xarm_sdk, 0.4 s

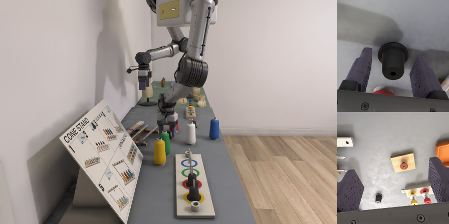R 110 -300 211, 0 0 -100, -57 -82 0, 94. L 130 58 29, 0 0 -100, 70 -71 0, 56. Base. Camera 659 1133 497, -43 -86 -29, -89 45 -1
right.set_servo_cartesian([110.3, -299.7, 211.3, 179.9, 0.1, -34.4])
right.set_gripper_position(850)
left.set_servo_cartesian([130.0, 58.5, 29.3, -179.9, 0.0, 44.8])
left.set_gripper_position(509)
base.move(0.0, 0.0, 0.0)

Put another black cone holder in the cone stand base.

right.set_servo_cartesian([110.3, -299.8, 211.3, 179.9, 0.1, -34.3])
left.set_servo_cartesian([129.8, 57.6, 28.3, -179.9, 0.0, 44.7])
left.set_gripper_position(226)
